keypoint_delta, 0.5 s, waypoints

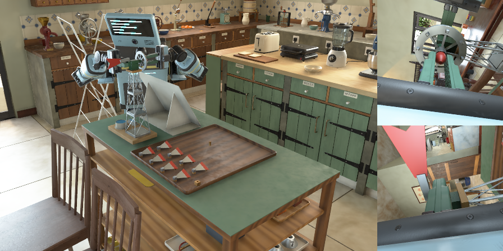R -304 421 1705, 65 0 -76, 0 100 0, 0. L -210 414 1779, -74 0 -67, -1 100 1, 17. Base. Camera 1692, 0 40 92, 100 1 0

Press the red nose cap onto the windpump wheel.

R509500508501499501501499501 L493500494500484500500517501 B500500500
